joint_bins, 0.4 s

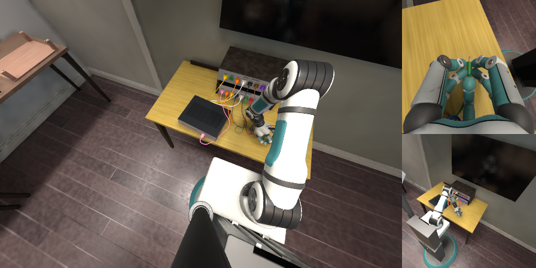R joints -12 51 110 131 -57 124, 465 -76 825, -21 -69 -69, -40 71 -58, 20, tips 0 -22 147, 21 -7 147, 9 7 144, 12 -17 93, -9 -6 144. Torso joints 714. Base. Camera -2 210 1637, 39 16 -91, 37 -93 0

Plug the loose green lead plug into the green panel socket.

125 124 136 122 132 131 9 128 128 128 128 128 128 128 128 128 128 128 128 128 128 128 128 128 128 128
